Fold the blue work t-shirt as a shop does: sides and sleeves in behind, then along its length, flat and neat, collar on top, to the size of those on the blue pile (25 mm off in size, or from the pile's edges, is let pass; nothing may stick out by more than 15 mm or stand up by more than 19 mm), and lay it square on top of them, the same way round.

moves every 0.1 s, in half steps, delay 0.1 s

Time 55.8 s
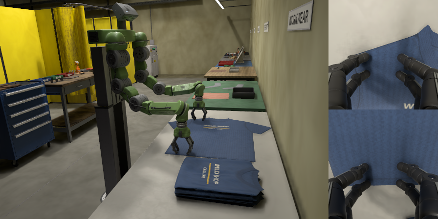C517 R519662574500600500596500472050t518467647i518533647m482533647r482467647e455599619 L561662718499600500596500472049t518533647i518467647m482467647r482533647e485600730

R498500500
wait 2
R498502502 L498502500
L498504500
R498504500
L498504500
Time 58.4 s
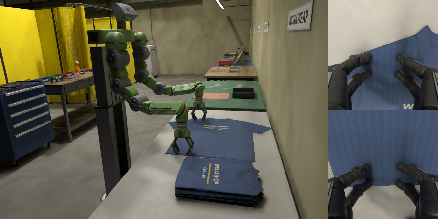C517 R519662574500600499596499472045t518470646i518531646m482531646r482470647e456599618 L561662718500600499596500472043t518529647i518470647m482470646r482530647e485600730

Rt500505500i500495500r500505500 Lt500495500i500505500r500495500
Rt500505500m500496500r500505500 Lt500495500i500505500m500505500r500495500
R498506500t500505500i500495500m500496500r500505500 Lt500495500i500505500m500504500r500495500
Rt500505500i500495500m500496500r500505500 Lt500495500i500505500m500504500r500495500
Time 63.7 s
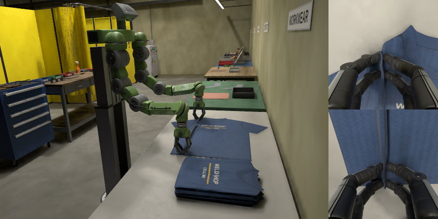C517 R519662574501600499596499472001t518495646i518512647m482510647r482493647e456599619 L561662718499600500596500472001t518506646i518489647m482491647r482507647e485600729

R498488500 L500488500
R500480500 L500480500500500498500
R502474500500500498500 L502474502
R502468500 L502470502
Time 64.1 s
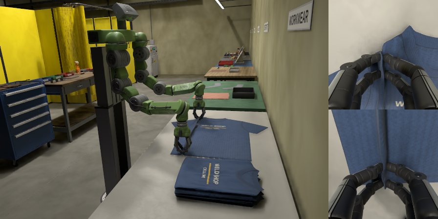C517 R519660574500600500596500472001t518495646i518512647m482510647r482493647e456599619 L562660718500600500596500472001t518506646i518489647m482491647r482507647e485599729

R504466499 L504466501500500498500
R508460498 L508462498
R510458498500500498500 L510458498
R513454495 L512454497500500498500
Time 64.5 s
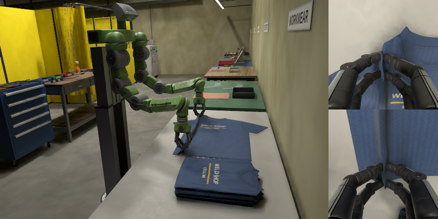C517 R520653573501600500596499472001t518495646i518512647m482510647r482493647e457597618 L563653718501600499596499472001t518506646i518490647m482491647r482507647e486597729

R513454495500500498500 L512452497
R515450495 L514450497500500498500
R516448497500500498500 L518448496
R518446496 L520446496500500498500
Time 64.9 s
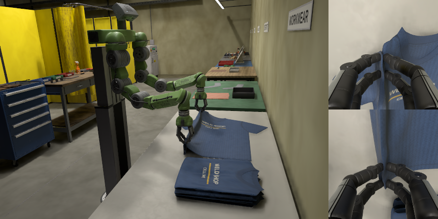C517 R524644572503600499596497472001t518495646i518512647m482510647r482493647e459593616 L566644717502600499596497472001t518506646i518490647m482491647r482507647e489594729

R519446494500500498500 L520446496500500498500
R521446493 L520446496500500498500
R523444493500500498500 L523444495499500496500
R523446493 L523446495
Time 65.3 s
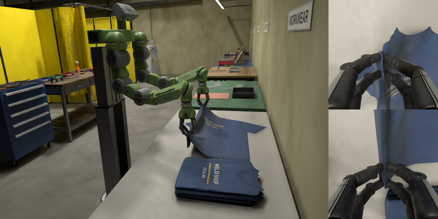C517 R528633571504600499596496472001t518495646i518512647m482510647r482493647e463588614 L571632715504600499596496472001t518506646i518490647m482491647r482507647e494588728

R523446493500500498500 L523446495
R523448493499500496500 L521448495500500498500
R523450493 L521450495
R521452493 L521454495500500498500
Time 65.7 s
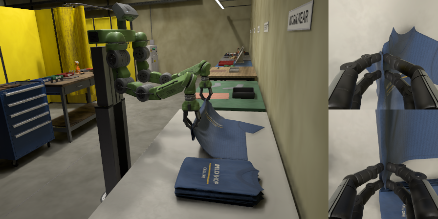C517 R534622569506600498596494472001t518495646i518512647m482510647r482493647e468581611 L576621714505600498596494472001t518506646i518490647m482491647r482507647e499581727

R520454496500498498500 L521454495499500496500
R519460494 L520460496
R517464494500500498500 L518464496
R516468497 L516468497
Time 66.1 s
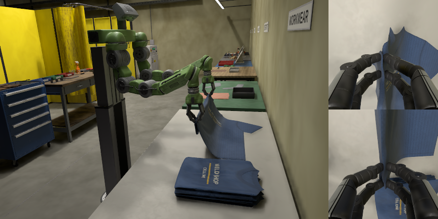C517 R539613568507600498596493473001t518495646i518512647m482510647r482493647e473575609 L581612713507600498596493472001t518506646i518490647m482491647r482507647e504575726

R512472497 L514472497500500498500
R510476498 L510476498
R508480498500500498500e511482495 L506480501
R504486499e508486498 L504486501
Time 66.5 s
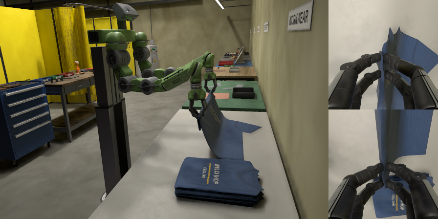C517 R542607567507600498596493472001t518495646i518512647m482510647r482493647e476570607 L584607712508600498596492472001t518506646i518490647m482491647r482507647e508571725

R500492500e506492499 L502492502
R498496500
hold
hold
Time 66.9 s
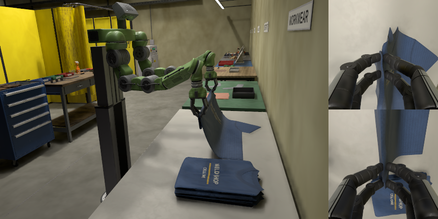C517 R543605566508600498596492472001t518495646i518512647m482510647r482493647e477568607 L585605711508600498596492472001t518506646i518490647m482491647r482507647e509569725

hold
hold
hold
hold
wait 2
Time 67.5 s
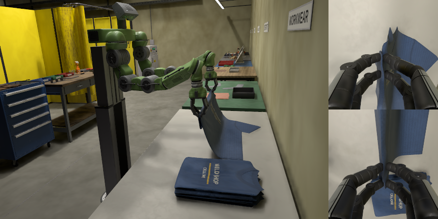C517 R543605566508600498596492472001t518495646i518512647m482510647r482493647e477568607 L585605711508600498596492472001t518506646i518490647m482491647r482507647e509569725

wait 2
R498496502 L498496500
R498492502 L498492500
R496488501 L496488501
R496484501 L497486503
R496482501 L497484503
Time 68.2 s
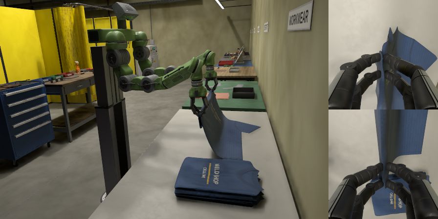C517 R543604566508600498596492472001t518495646i518512647m482510647r482493647e477568607 L585603711508600498596492472001t518506646i518490647m482491647r482507647e509568725

R497478503 L497480503500500498500
R497480503498500498500 L496480501
R495484503 L497484503
R492492502 L493494504
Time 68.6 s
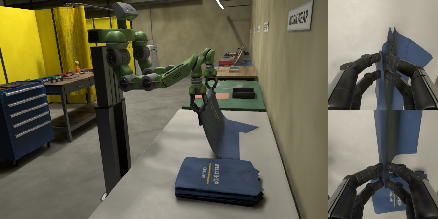C517 R543600566508600497596491472001t518495646i518512647m482510647r482493647e477566607 L585600711509600498596491472001t518506646i518490647m482491647r482507647e509566725

R488500503 L489502505
R483512506 L483512506500500498500
R475520508500500498500 L477518507
R469526509 L469526509
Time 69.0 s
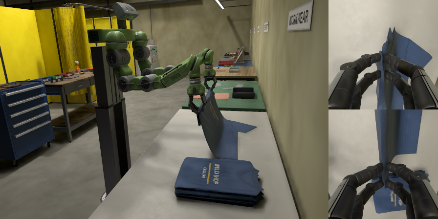C517 R541601567509600497596491472001t518495646i518512647m482510647r482493647e475567608 L583601712509600498596490472001t518506646i518490647m482491647r482507647e507568725

R463530510500500498500 L466530512500500498500
R463530510 L464532512
R465530510500500498500 L466530512500500498500
R467528509 L465530510
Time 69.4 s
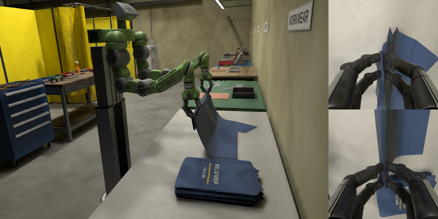C517 R534608569510599497596489473001t518495646i518512647m482510647r482493647e469574611 L576608714511599497595489472001t518506646i518490647m482491647r482507647e500574727

R465530510500500498500 L465530510500500498500
R463530510 L465530510
R461530511500500498500 L464530512500500498500
R462530512 L462532512
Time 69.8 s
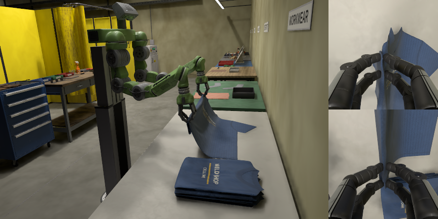C517 R527614571512599496595488473001t518495646i518512647m482510647r482494647e462581614 L569615716512599497595488473001t518506646i518490647m482491647r482507647e492581728

R462532512500500498500 L460532513500500498500
R461534511 L459534511500500498500
R459534511500500498500 L459534511500500498500
R459534511500500498500 L462536512500500498500
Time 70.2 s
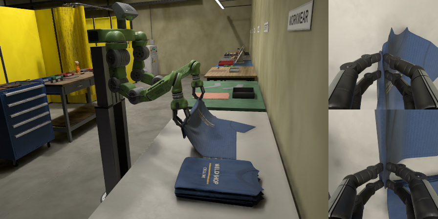C517 R519622573513599496595486473001t518495646i518512647m482510647r482494647e454587618 L561622718514599497595486473001t518506646i518490647m482491647r482507647e483587730

R459534511500500498500e464524524 L462534512500500498500
R462534512500500498500e460520525 L460536513498500498500
R462534512499500496500 L460536513499500496500
R461534511 L462534512499500496500
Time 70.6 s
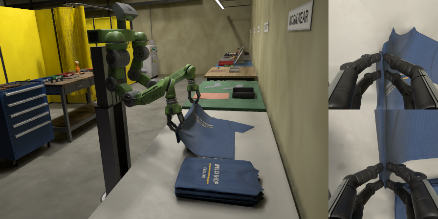C517 R511629576515599496595484473001t518495646i518512647m482510647r482494647e446593623 L553629721515599495595484473001t518506646i518490647m482491647r482507647e473594732

R459536511500500498500 L461534511
R461536511500500498500 L461536511500500498500
R463534510500500498500 L463534510
R463532510499500496500 L464534512499500496500
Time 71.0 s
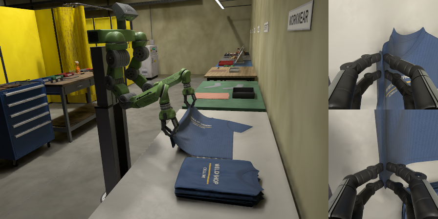C517 R503637578517598495595482473001t518495646i518512647m482510647r482494647e438598629 L546637723517598495595482473001t518506646i518490647m482491647r482507647e463598733

R463532510 L466534512
R465532510498500498500 L465532510
R467532509498500498500 L467530509500500498500
R469532509500500498500 L469532509499500496500
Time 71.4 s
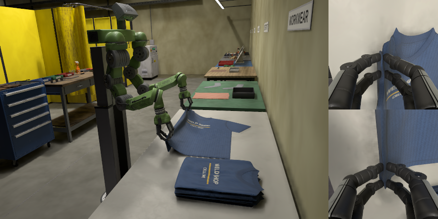C517 R496644580519598494594480473001t518495646i518512647m482510647r482494646e431601634 L539644725519598495594480473001t518506646i518490646m482491647r482507647e453601734

R471528508499500496500 L469530509
R471526508 L471528508500500498500
R471526508 L474526510500500498500
R475526508500500498500e488502513 L475526509500500498500e467512501
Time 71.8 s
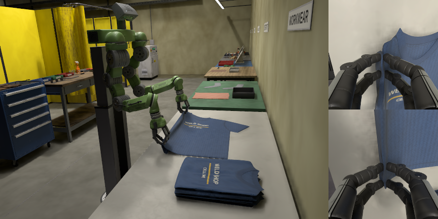C517 R490650581521598494594478473001t518495646i518512647m482510647r482494646e426603640 L533650726521598494594478473001t518506646i518490646m482491647r482507647e445603735

R477524507 L477524507499500496500
R477522507 L479522505
R498498500 L498500500500500500500
hold
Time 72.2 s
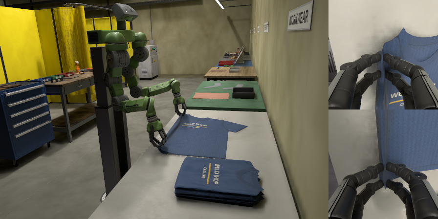C517 R486655583521598494594478473001t518495646i518512647m482510647r482494646e422604644 L528655728522597494593477473001t518506646i518490646m482491647r482507647e438605735

hold
R500502500
hold
hold
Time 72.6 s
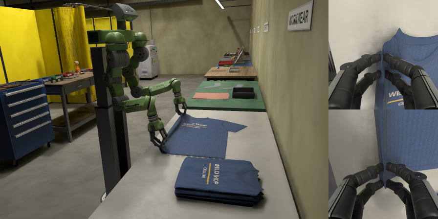C517 R487654582521597494594478473001t518495646i518512647m482510647r482494646e423604643 L530654727522597494594477473001t518506646i518490646m482491647r482507647e440605735

hold
hold
hold
hold
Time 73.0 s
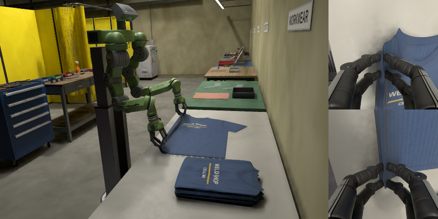C517 R487654582521597494594478473001t518495646i518512647m482510647r482494646e423604643 L530654727522597494594477473001t518506646i518490646m482491647r482507647e440605735

hold
hold
hold
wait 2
R498500500
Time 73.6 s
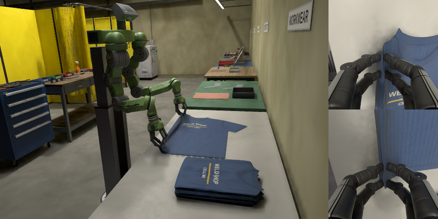C517 R487654582521597494594478473001t518495646i518512647m482510647r482494646e423604643 L530654727522597494594477473001t518506646i518490646m482491647r482507647e440605735

R496502501500500502500 L498500502500500502500
R494504501501500504500 L495504503501500504500
R495506503501500506500 L492508502501500506500
R493510504504500507500 L490510502502500508500
R490512502504500507500 L491510504502500508500
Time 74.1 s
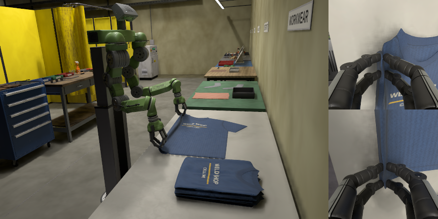C517 R486655583519598494594480473001t518495646i518512647m482510647r482494646e423604643 L529655728519598495594480473001t518506646i518490646m482491647r482507647e441605735

R488512503502500510500 L491510504502500510500
R489512505502500510500 L489512505504500509500
R491512504502500510500 L488512503504500509500
R490512502502502510500 L488512503502500510500
